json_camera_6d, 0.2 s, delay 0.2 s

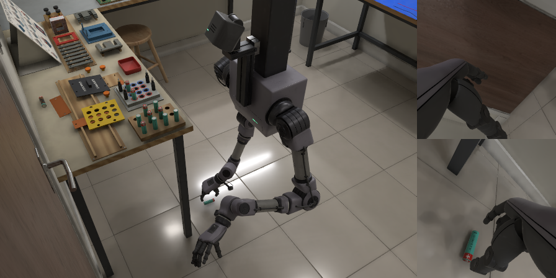R 3 328 2158, -4 63 77, -95 21 -22, 48, tips 15 3 124, 24 89 125, 5 44 74, -11 40 66, -27 38 60. L -3 458 1456, -1 100 8, 81 -4 58, 96, tips 15 12 123, 26 -105 124, 5 -106 125, -16 -106 122, -40 -102 103. Base. Camera 1778, -2 -73 -69
{"right": {"position": [0.003, 0.328, 2.158], "rotation": [0.302, 0.746, -0.594, -0.952, 0.208, -0.223], "gripper": 0.048, "thumb": [0.015, 0.003, 0.124], "index": [0.024, 0.089, 0.125], "middle": [0.005, 0.044, 0.074], "ring": [-0.011, 0.040, 0.066], "little": [-0.027, 0.038, 0.060]}, "left": {"position": [-0.003, 0.458, 1.456], "rotation": [-0.582, -0.068, 0.811, 0.813, -0.041, 0.580], "gripper": 0.096, "thumb": [0.015, 0.012, 0.123], "index": [0.026, -0.105, 0.124], "middle": [0.005, -0.106, 0.125], "ring": [-0.016, -0.106, 0.122], "little": [-0.040, -0.102, 0.103]}, "base": [0.000, 0.000, 0.000]}

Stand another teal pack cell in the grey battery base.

{"right": {"position": [0.001, 0.349, 2.182], "rotation": [0.303, 0.745, -0.594, -0.952, 0.210, -0.222], "gripper": 0.048, "thumb": [0.015, 0.004, 0.124], "index": [0.024, 0.089, 0.125], "middle": [0.005, 0.044, 0.074], "ring": [-0.011, 0.040, 0.066], "little": [-0.027, 0.038, 0.060]}, "left": {"position": [-0.004, 0.459, 1.456], "rotation": [-0.582, -0.068, 0.811, 0.813, -0.041, 0.580], "gripper": 0.096, "thumb": [0.015, 0.012, 0.123], "index": [0.026, -0.105, 0.124], "middle": [0.005, -0.106, 0.125], "ring": [-0.016, -0.106, 0.122], "little": [-0.040, -0.102, 0.103]}, "base": [0.000, 0.000, 0.000]}
